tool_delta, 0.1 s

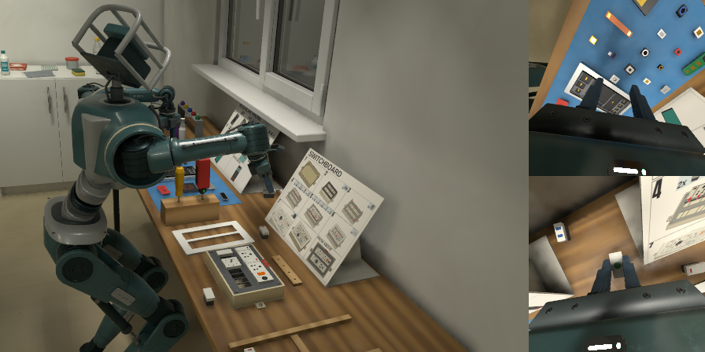R 80 713 1607, 40 91 9, 22 1 -98, 21. L -353 697 1955, 0 100 -1, 65 0 76, 48. Base. Camera 814, 3 38 92, 100 -9 0

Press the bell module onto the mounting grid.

R476541483499499499489 L500500500 B500500500
